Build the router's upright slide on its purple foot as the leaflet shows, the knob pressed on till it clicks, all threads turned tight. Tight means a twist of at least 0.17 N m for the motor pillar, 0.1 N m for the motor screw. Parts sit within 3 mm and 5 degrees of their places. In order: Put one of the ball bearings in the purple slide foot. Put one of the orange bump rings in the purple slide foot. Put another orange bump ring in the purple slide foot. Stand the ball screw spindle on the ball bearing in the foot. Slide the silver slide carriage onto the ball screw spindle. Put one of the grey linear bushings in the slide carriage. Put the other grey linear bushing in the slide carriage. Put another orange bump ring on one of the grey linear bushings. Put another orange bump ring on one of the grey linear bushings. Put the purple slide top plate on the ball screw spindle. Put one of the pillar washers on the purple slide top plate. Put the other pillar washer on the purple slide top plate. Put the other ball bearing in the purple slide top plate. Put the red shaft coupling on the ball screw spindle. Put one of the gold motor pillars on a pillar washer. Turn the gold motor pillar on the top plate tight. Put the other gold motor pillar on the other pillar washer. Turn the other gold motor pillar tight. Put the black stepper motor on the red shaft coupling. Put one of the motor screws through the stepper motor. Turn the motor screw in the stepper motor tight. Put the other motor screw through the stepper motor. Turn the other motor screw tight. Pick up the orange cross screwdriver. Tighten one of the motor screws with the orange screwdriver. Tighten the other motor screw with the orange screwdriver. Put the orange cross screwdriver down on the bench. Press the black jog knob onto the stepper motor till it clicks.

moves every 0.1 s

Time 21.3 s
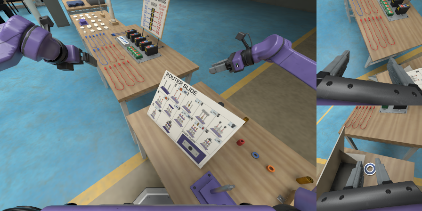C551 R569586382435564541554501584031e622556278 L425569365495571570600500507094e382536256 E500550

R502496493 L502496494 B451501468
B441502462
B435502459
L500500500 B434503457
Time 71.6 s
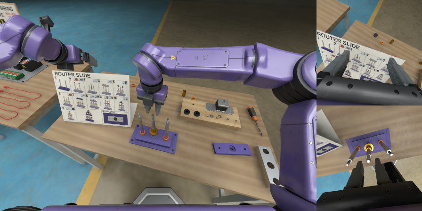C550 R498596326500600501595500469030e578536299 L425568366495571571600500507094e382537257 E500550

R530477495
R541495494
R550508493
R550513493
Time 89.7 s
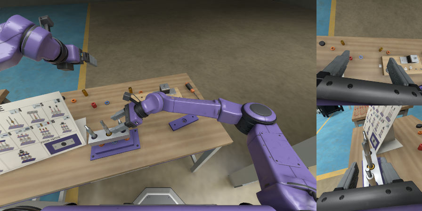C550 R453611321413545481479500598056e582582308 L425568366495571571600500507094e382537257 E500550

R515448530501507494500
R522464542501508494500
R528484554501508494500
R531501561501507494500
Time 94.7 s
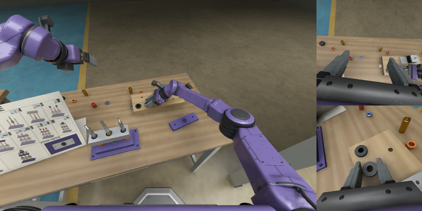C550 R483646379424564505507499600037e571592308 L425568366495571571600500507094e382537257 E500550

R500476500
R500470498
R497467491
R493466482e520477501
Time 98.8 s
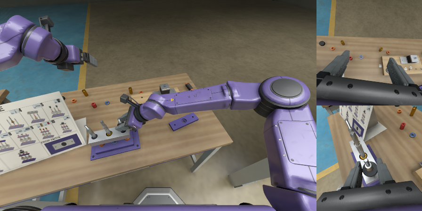C550 R459617323424564506507499600037e581558307 L425568366495571571600500507094e382537257 E500550

hold
hold
hold
R500501500500500499500
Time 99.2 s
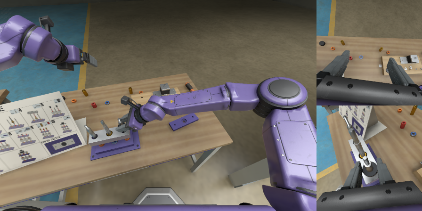C550 R459619323423564506507499600037e581559307 L425568366495571571600500507094e382537257 E500550

hold
hold
R501504500
R501509499
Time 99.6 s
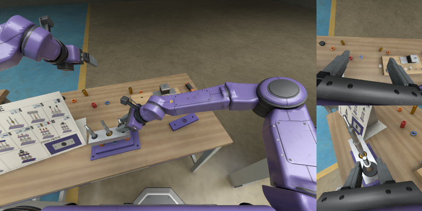C550 R459619323424565506507499600037e580558307 L425568366495571571600500507094e382537257 E500550

R501515499e496502501
R501518500
R501517500
R501513500
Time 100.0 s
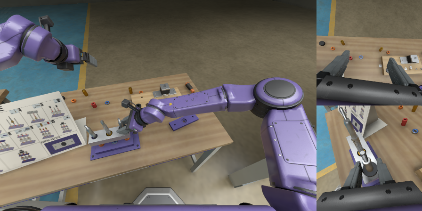C550 R459624322424565506507499600037e579559307 L425568366495571571600500507094e382537257 E500550

R501508500
hold
hold
hold
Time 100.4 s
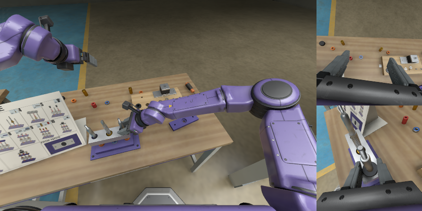C550 R459626323424565506507499600037e579560308 L425568366495571571600500507094e382537257 E500550

R501500500500500500513
hold
R500500500
hold
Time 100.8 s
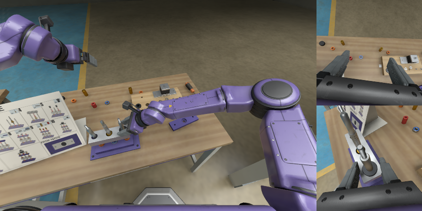C550 R459626323424565506507499600050e579560308 L425568366495571571600500507094e382537257 E500550

R500499500 L501501500500500500462
R506495499 L504507501500498500500e500502505
R513490499500501500500 L510515502501496500500e502503511
R524484500500503499500 L519529505501492500500e508499519
R535480500499507498500 L528541507502489501500e516492527
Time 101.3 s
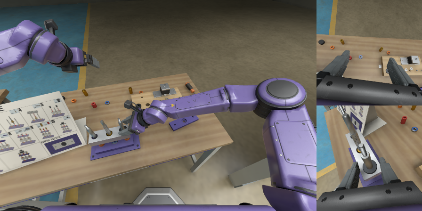C550 R462624322424565506508499600050e582559307 L427571366493570571599500510094e383537259 E500550

R549477502498512496500 L535552509502486501500
R560475503497518495500 L540558510502484501500
R568474503497522494500 L543562510502483500500
R571474503496524493500 L543564510503483500500
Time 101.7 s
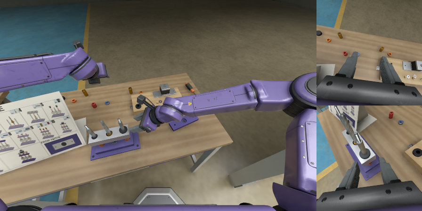C550 R478617323429568516523501597050e594549299 L438588369481569570597501526056e392533272 E500550

R572474503496525493500 L543565510503483500500
R572474503496525492500 L543565510503483501500
R573473503496525492500 L543564509503483501500
R574474503496526492500 L543564509502483501500
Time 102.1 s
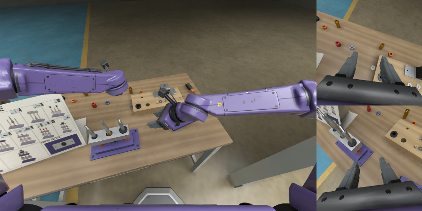C550 R499609324439574530547502589050e610543285 L450607373468567567590500543056e409534289 E500550

R574473504496526493500 L543564509502483501500
R573474506495526493500 L543564509502483501500
R572473510495525493500 L539561507502485501500
R570473514494525493500 L534555506502487501500
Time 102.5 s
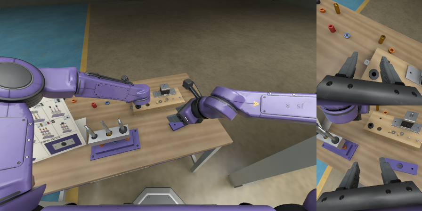C550 R521601326454579541568501573050e622543270 L463626376456565561581501558056e429544303 E500550

R569473519493525494500 L525545504502490500500
R567473524493526495500 L517534503501493500500
R565473529492526496500 L509522502
R564473533492526496500
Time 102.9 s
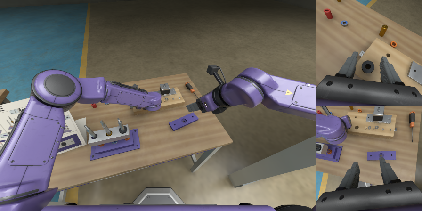C550 R541593332469583546585502553050e628546260 L469638377450564558575500566056e440554308 E500550

R563472536492526496500
R563472537492526496500
R563471537492526496500 L500500500
R563472537492526497500
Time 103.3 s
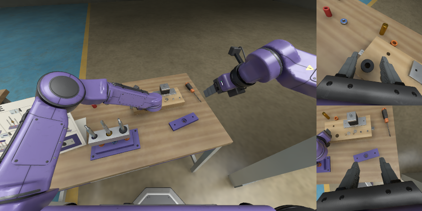C550 R558586342482587545595503533050e627544259 L470640377450564558575500566056e440555308 E500550

R561475536492526497500
R558480534492525497500
R552491530493525497500
R544502524493525497500
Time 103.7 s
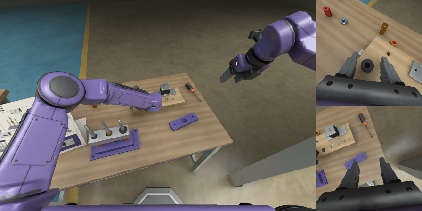C550 R576579352495591540600502507050e624539261 L470640377450565558575500566056e440555308 E500550

R531513517494521498500
R520518510495517499500
R510515505
hold
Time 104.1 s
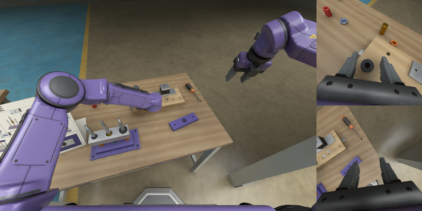C550 R585582357505594534599500484050e621537264 L470640377450565558575500566056e440555308 E500550

hold
hold
hold
L500504500
